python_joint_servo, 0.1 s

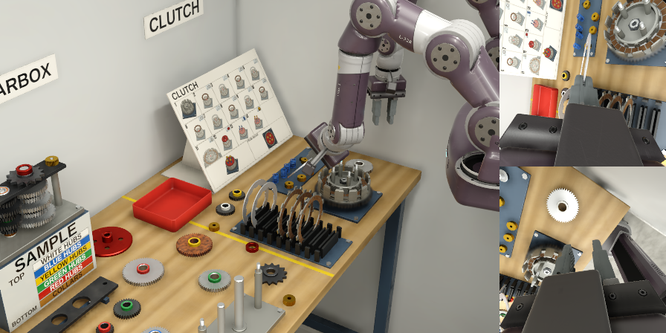R joints 22 27 25 115 -2 13 42, 352 -308 178, 0 -1 -100, -88 -47 1, 30. L joints -11 41 19 117 -42 -45 -61, 463 -1 197, 45 -58 -68, -73 19 -65, 2. Torso joints 905. Base. Camera 90 1446 1019, 30 -81 -50, -94 -35 0
right.servo_j([0.383, 0.478, 0.440, 2.004, -0.030, 0.220, 0.726])
right.gripper.move(0.030)
left.servo_j([-0.198, 0.713, 0.332, 2.050, -0.736, -0.791, -1.057])
left.gripper.move(0.002)
torso.move(0.905)
base.move(0.000, 0.000, 0.000)

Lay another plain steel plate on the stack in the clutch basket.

right.servo_j([0.384, 0.478, 0.440, 2.004, -0.028, 0.219, 0.724])
left.servo_j([-0.281, 0.737, 0.468, 2.063, -0.504, -1.069, -1.318])
left.gripper.move(0.000)
